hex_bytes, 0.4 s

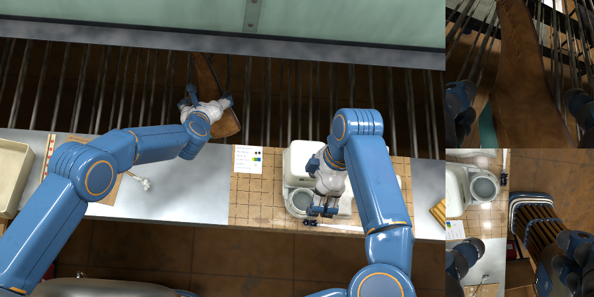R 249 1093 344, -15 96 -24, -2 -24 -97, 70, tips 0 -47 116, 15 45 117, -16 46 117. L 17 1290 641, 19 64 75, 91 -40 11, 88, tips 0 55 116, 16 -51 118, -15 -59 118. Camera 1346, 4 93 37, 100 -4 0

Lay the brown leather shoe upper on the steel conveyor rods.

80080080080080080063780080080080080080080080080078883A3BA80080080030A8007CE81680080080080586B808
